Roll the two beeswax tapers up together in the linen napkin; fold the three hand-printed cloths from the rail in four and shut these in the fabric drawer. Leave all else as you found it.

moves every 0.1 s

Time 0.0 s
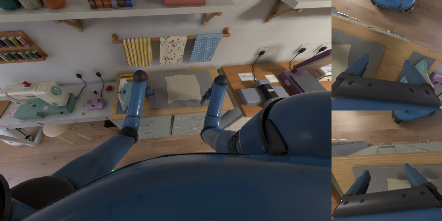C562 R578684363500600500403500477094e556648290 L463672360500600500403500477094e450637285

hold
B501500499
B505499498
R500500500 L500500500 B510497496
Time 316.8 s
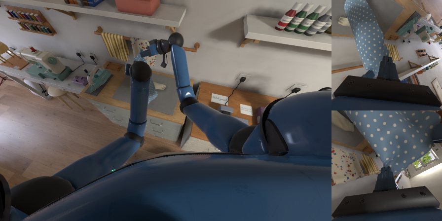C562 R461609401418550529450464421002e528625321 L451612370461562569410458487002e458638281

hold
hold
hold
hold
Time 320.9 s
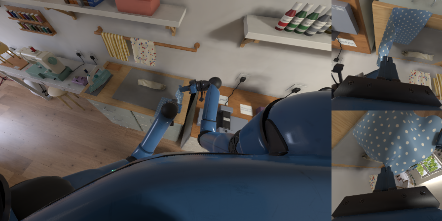C562 R524660375425559529445468423002e552650284 L514661344522577560405502531002e458651252

R516519494498500495500 L516519495494505495500
R514517495498501496500 L515517496495504496500
R513514496498501496500 L512514496496503497500
R510511497499500496500 L509510496497503497500
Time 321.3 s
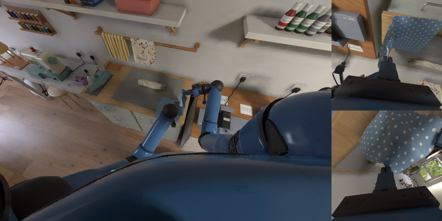C562 R530668373429565527443469424002e553651282 L520668342530580552407511536002e458651253

R506507498499500498500 L507507497498502498500
R503504499499500499500 L503504498499501499500
hold
hold
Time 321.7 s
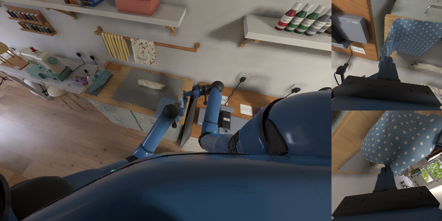C562 R532670373430567526442470424002e553651282 L522671341532581550408513538002e458651253

hold
hold
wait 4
R494501502 L495500501499500499500
R488503504501501499500 L490501503
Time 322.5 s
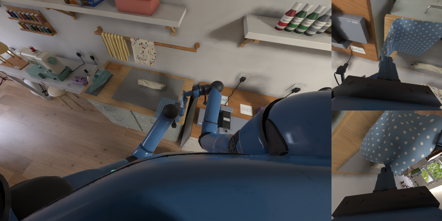C562 R531670373430567526442470424002e553651282 L521671342532581549408514538002e457651253

R483505505500501498500 L485504504498500500500
R480507505499501497500 L481507505498500501500
R479509506499500497500 L479509506497500502500
R479510506498500496500 L478510506497499502500
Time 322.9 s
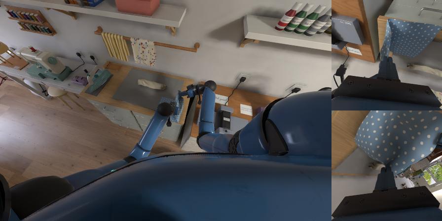C562 R523674375433570526441472425002e551651283 L513674344531583546408514537002e455652253

R479511506498501496500 L479511506497499503500
R479511506498501496500 L479512506497499503500
R480512505498500495500 L480513506496499502500
R481514505498500495500 L481514505496499502500
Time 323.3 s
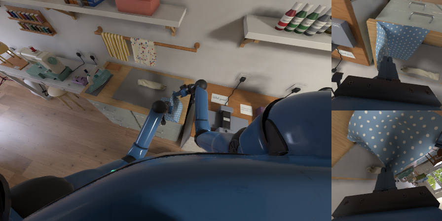C562 R513679378438575524438473426002e547650286 L504679347528586542407512535002e453652254

R481516505497500494500 L482515505495499503500
R482516506497500493500 L482517505495499504500
R483517505497500493500 L483519505494499504500
R483518504497500493500 L484519504494498503500
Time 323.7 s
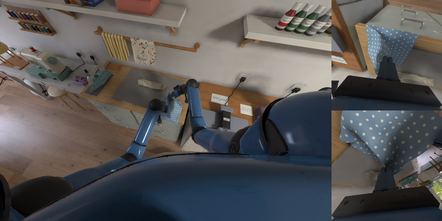C562 R505687380446582520436476427002e544649290 L496687349522591536406510533002e452651256

R483518505497500493500 L484519504494498503500
R484519505497500492500 L485519504494499503500
R485519504496500492500 L486520504494499503500
R486519504496500491500 L486521503493499503500
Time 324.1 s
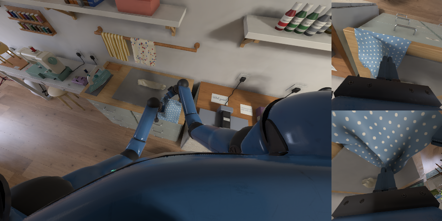C562 R498695383456588515434479428002e539646295 L489696351517595527405509530002e452650260

R486520504496499491500 L487521504493498504500
R487520504496499491500 L487521504493498504500
R488520504496500491500 L488522503494499503500
R488520504497500491500 L488522503494500503500
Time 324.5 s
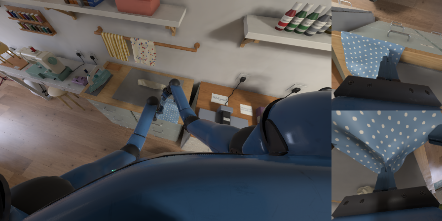C562 R492705384469595509432484429002e533641303 L483706352512598517404507527002e452648266

R489518503498500493500 L489519503494500503500
R491515502499500495500 L491517502495499503500
R494511502500500496500 L493513501497500503500
R496507501500500497500 L495509500498500502500
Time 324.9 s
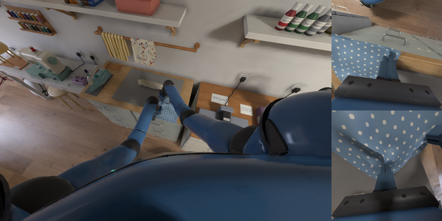C562 R488712386477597506431488429002e528636309 L480713354508599510404505527002e453645272

L497507500
hold
hold
hold
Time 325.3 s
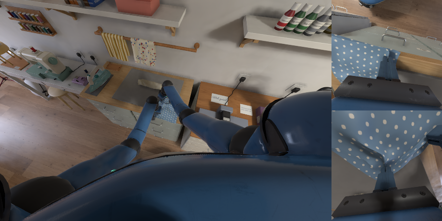C561 R487712386478597507431489429002e527635310 L479714355508599510404505526002e453645273

hold
R499501501
R499502502
R500502503
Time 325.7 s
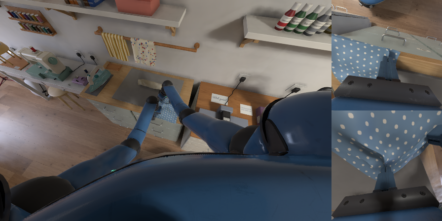C561 R487713386478597506431489429002e527635311 L479714355508599510404505526002e453645273

hold
hold
hold
hold
L498504500501499503500
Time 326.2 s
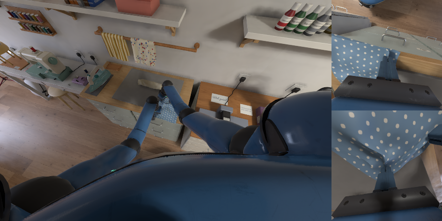C561 R487713387478597506431489429002e527635311 L479714355508599510404505526002e453645273

R499502502 L498502500503498504500
R499503501 L498500500506498505500
L498497500509498507500
R500502500 L498494500510498508500
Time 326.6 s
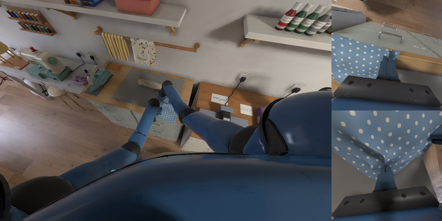C562 R487713386478597506431489429002e527634310 L478713354499598519403495524002e453647267

R500502500 L499492500510498507500
R500502500 L499494499508499505500
L500497499505499503500
L500499500502499502500
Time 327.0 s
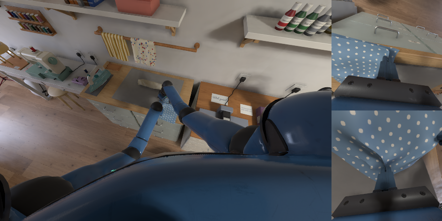C562 R487714387478597506431489428002e526634311 L478711354491595531403485520002e454649262

hold
hold
hold
R500501501500501500527 L499499500500500499540
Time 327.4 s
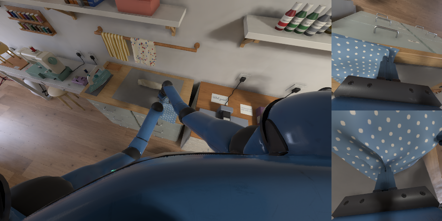C562 R487714386478597506431489429002e526634311 L478711354490595531403484520002e454649262

R500501503 L497499500501500499540
R499501505 L496499499501501499540
R499501507 L495499499501501499540
R499502507 L495499500501500498500
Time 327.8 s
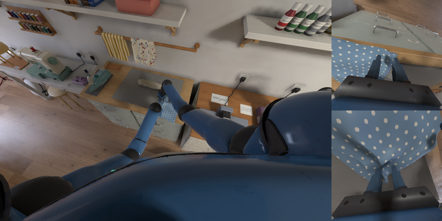C562 R486714389478597506430489429029e526632314 L476710354493594532403486521040e453650261

R499502507 L496498501501500498500
R498502507 L496498501501501499500
R498502506 L495499500501501499500
R499502505 L496499500501500499500
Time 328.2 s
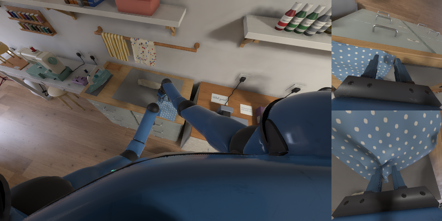C562 R486714391479597506430489429029e524627318 L474709354495594534403487521044e451650259

R499502503 L498499500501500499500
hold
hold
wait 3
L499500501
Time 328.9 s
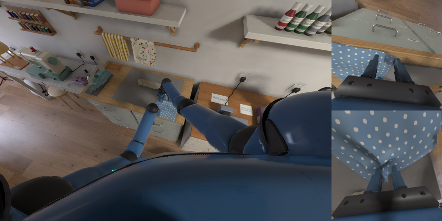C562 R485714392479597506430489429029e523626319 L474709354496594535403488521044e450651258

hold
hold
hold
R501492499500499500521 L495493499
R502483498 L490485498
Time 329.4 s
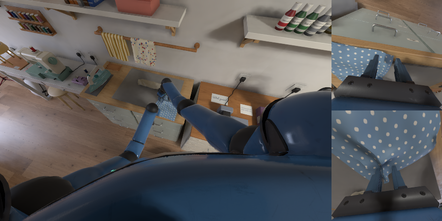C562 R486712392479598506431489429029e524627318 L473708354496594535403488521044e450651257

R503481495500503500500 L486481497501501499500
R504485491500508499500 L482481497502503499500
R505489486500513498500 L480483498503504500500
R506492482500517497500 L479485500504505499500
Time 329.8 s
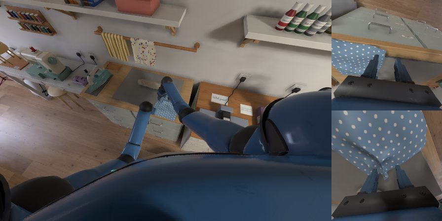C562 R488706388481598509423491437050e527635309 L465700353498593537404488525044e447652254

R506495478499518497500 L478487501505506499500
R507497476499518497500 L479488501505506499500
R507498475499518497500 L480489502505506499500
R506499474499518497500 L480489502505506499500
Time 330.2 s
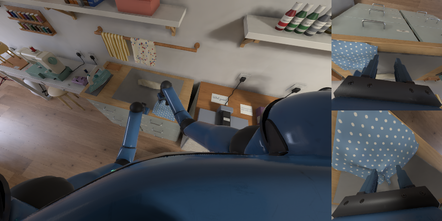C562 R491704378489599512408494461050e529643297 L456694353504590544406488533044e444653249

R506500476499518497500 L481488502505505500500
R505501478500518498500 L481488502505505501500
R504502479500518499500 L482488502504505502500
R504504479499518499500 L482488502504505502500
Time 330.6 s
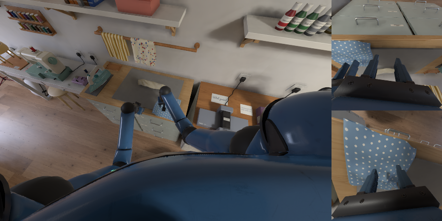C562 R493704368495599514401497489050e531648288 L447689354507586550410484540044e442654247

R504505480499519498500 L482489502504505502500
R503507480499518499500 L483489502504505502500
R503507481500516499500 L485490502504505501500
R502506484500514499500 L487491502504504501500
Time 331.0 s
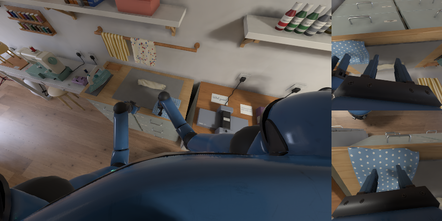C562 R494707359501599514401499517050e533651281 L440684355509583555413480546044e440654246

R501505488499511499500 L491493502503503501500
R501504492500507500500 L494496501502502501500
R501503496500503500500 L497498501
hold
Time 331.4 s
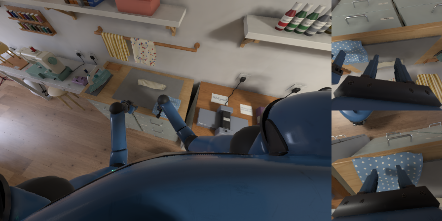C562 R495709355504599514404500528050e534651278 L437682356510582557415477548044e440654245

hold
R500499500500500500500
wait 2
R500499499
R500499498 L500499499
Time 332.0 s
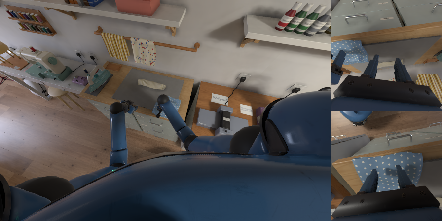C562 R495708355504599514404500528050e534651278 L437682356510582557415477548044e440654245

hold
hold
hold
R501500504500500500520
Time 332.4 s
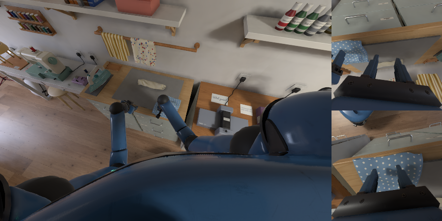C562 R495708355504599514404500528050e534651278 L437682356510582557415477548044e440654245

R501500509
R501501513
R502503516500501500500
R502504517
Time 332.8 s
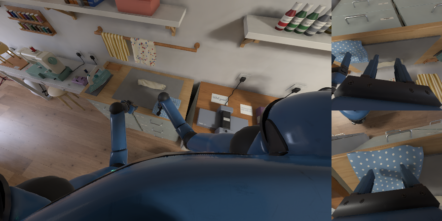C562 R496709361504599513404500529070e532650282 L437682355510582557415477548044e440654245

R502505515
R502507513
R502510511
R501509507
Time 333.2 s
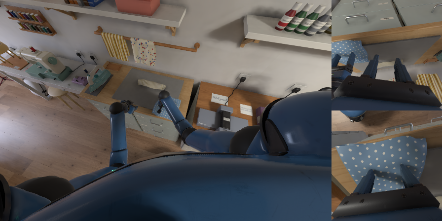C562 R496713367504599513404500529070e531648288 L437682355510582557415477548044e440654245

R500506502500500500500
R500503499
R499501496500499500500
R498500494
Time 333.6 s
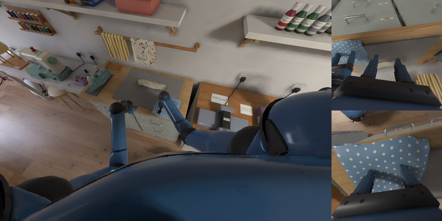C562 R496715366504599513404500528070e530648288 L437682355510582557415477548044e440654245

R498499493500499500500
R498499492500498499500
R498500492500498499500
R498500492500498500500
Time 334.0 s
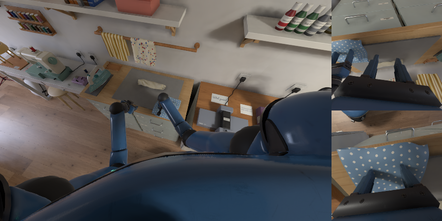C562 R495714362504599513403501526070e531649285 L437682356510582557415477548044e440654245

R498500493
R498500495500499500500
R499500496
hold
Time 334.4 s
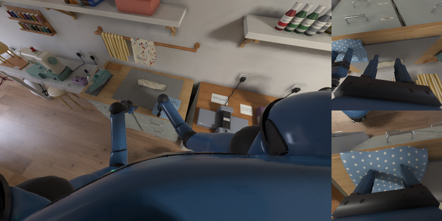C562 R495714360504599513403501524070e531650283 L437682356510582557415477548044e440654245

hold
hold
R500499502498499501500
R500499503495499501500
R501500503493500502500
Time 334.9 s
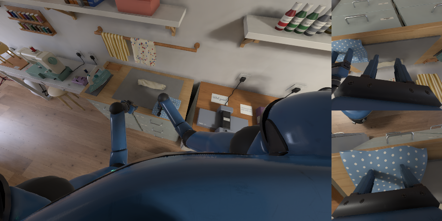C562 R494714361503599510403501524070e531649286 L437682356510582557415477548044e440654245

R501501503492500502500
R500502501493500502500
R500502500496500502500
hold
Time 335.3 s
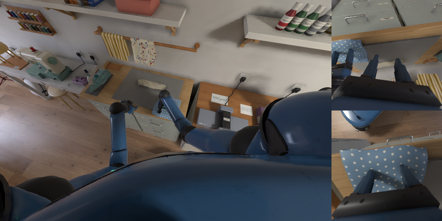C562 R495715362500600501403500524070e530647290 L437682355510582557415477548044e440654245

R500501499499500500500
hold
hold
hold
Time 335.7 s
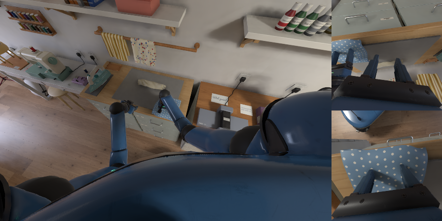C562 R495715362500600499403500524070e530646291 L437682356510582557415477548044e440654245

hold
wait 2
R500501498
R500501497500499500500
R499502495
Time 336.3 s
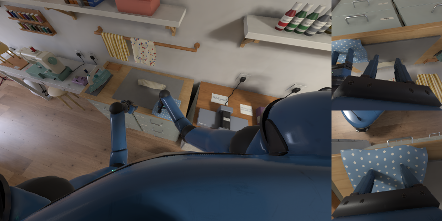C562 R495715361500600499403500523070e530647290 L437682356510582557415477548044e440654245

R498502493501498500500
R498502492
R498502492500498500500
R498503492
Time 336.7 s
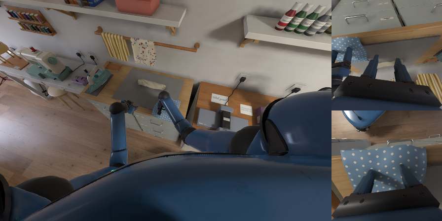C562 R494715359500600500402500520070e530648288 L437682356510582557415477548044e440654245

R498503493500499500500
R499503494500499500500
R499503495
R500503496499499501500
